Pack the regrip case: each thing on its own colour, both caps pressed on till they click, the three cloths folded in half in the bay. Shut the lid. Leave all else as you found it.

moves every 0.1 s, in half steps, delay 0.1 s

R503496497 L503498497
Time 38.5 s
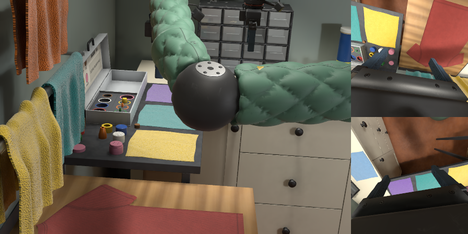C521 R566618718500600500490500400110e682521749 L494605594500600500491500400110e517578473

hold
L504498499502500499500
L508496504505498496500e498502507
L513496507508498494500e498500504
L516496510511498494500e498500501
L521496514514496491500e499502498
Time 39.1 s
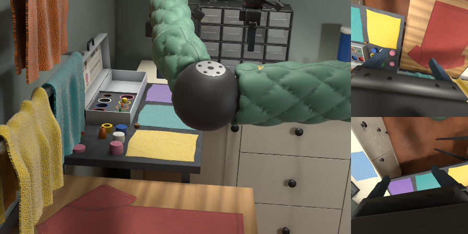C521 R566618718500600500490500400110e682520749 L495605595502600503492503400110e517578472

L524494517516494487500e499500498
Re486510509 L529492520517492483500e500498497
Re488512507 L533490525520492481500e502498496
Re488516507 L538484528524490478500e502498493
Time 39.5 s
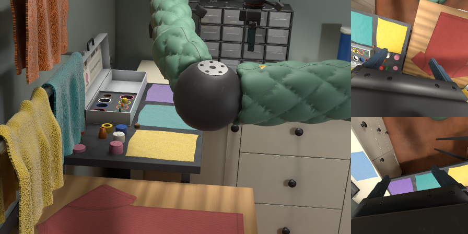C521 R566618718500600500490500400110e682520749 L500605599510599513496514401110e518577470

Re486516509 L542478530527486476500e502498490
L544474531527484473500e504496486
L545468533529482469500e504498486
L545460536529480466500e504498486
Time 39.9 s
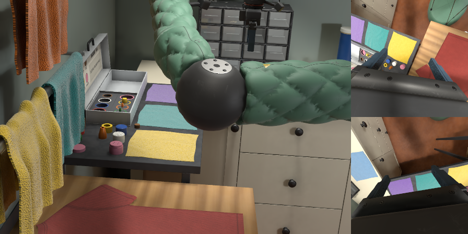C521 R566618718500600500490500400110e682521749 L508601606524591532509531405110e519575466

L543450537530476460500e504496489
L539444535530474458500e506496482
L532434533532470453500e508496478
L524424532530468452500e508494478
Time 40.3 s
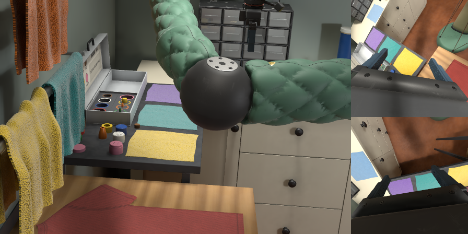C521 R566619718500600500490500400110e682521749 L516592614539574555534544417110e521573462

L514418530530464448500e508496481
L504414527529462443500e508498481
L492412522528460439500e509498477
L476412515526458437500e509500477
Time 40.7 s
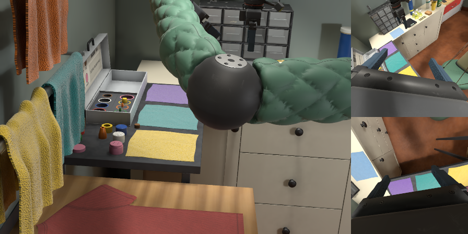C521 R566618718500600500490500400110e682521749 L519574621544540581572538442110e524569454

L461416509524456434500e509502477
L446420500521454431500e511496476
L431430492520452430500e513500471
L422442484520452430500e513498474
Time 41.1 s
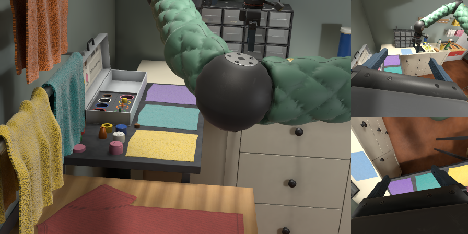C521 R566618718500600500490500400110e682521749 L511559623529511595595509470110e526568449

L413456475517450426500
L412474468515452426500
L409492458512450423500
L411512451509452423500e512498477
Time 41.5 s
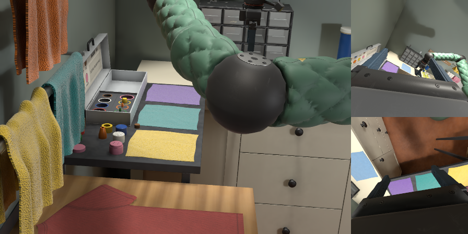C521 R566618718500600500490500400110e682521749 L491550618490492599588454505110e531566441

L419528445506452422500
L429548442505452424500e510500481
L440562436502450423500e510500481
L456578430499454426500e510500484
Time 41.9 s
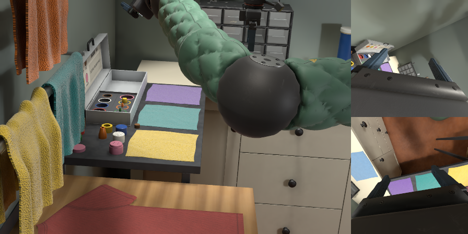C521 R566618718500600500490500400110e682521749 L474558606454503589544414525110e534565435

L471586426496456429500e510498487
L486596423493456428500e510496487
L502598421490456431500e510496484
L517596419487458433500e508494491
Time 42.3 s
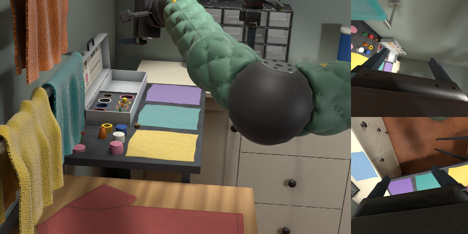C521 R566618718500600500490500400110e682521749 L469574593439529573494406532110e537565431

L531592421485462437500e508496488
L545590419484462439500e508498488
L555580422483466444500e508498491
L562572424481468448500e506500492
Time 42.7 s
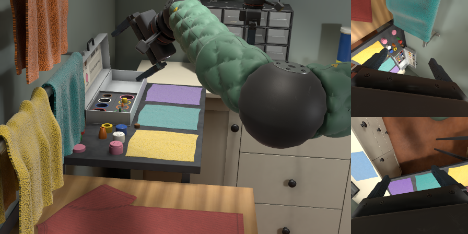C521 R566618718500600500490500400110e682521749 L474595577442564551443424531110e540564427

L564562427478472451500
L568552432479476455500
L571544435479478458500
L570534438478480461500
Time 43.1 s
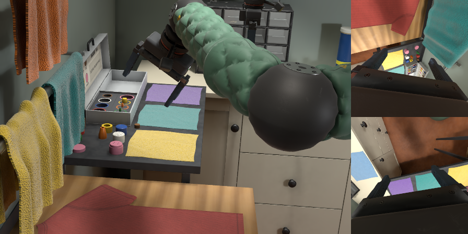C521 R566618718500600500490500400110e682521749 L489610560464589528413457523110e543563423

L567526443479482465500
L562520447482484468500
L556514455483488473500
L550508460484490477500
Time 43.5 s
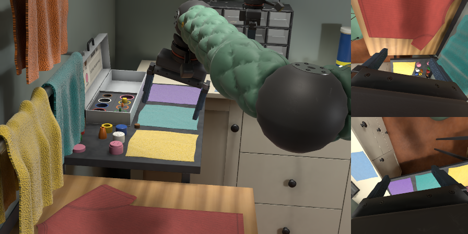C521 R566618718500600500490500400110e682521749 L503616549484598512403482515110e545563421

L543506467486492480500
L536502471489494483500
L528500477493496488500
L520498484494496492500e495510504
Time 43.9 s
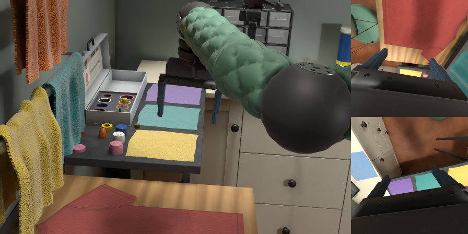C521 R566618718500600500490500400110e682521749 L511617543497600502401497511110e546562419

L512498490496498495500
hold
hold
hold
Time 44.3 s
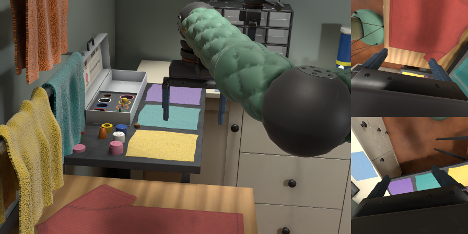C521 R566618718500600500490500400110e682521749 L513617541500600500400500509110e546563419

hold
hold
L503496495
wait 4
R502498499
R503500500
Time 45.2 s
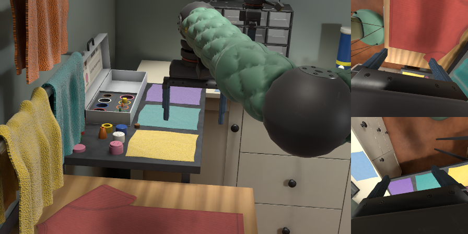C521 R566618718500600500490500400110e682521749 L513617541500600500400500510110e546563419

R501500502498502501500e492518509
R500500503498504501500e496524514
R501502504498504501500e497528515
R501504507497504503500e496528514
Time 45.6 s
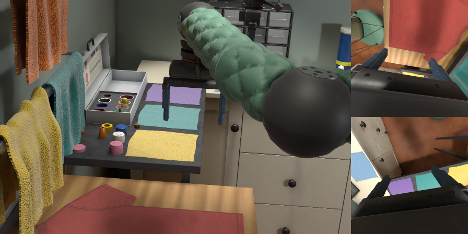C521 R566619719500600499489499401110e682522749 L513617541500600500400500510110e546563419

R501506507497504503500e497532515
R499508506497506503500e495536517
R498510507495506504500e495542517
R496512508495508504500e497546518
